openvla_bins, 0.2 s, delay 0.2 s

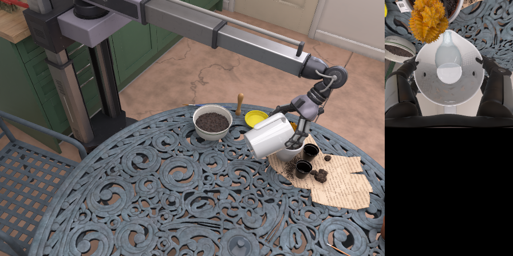R 310 11 1176, -56 69 45, 35 70 -62, 107, tips 19 -63 147, 18 61 147, -18 60 148, -18 -60 148. Camera 1803, 2 -66 -75

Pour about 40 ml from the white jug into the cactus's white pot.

128 127 127 127 127 129 186 128 128 128 128 128 128 128 128 128 128 128 128
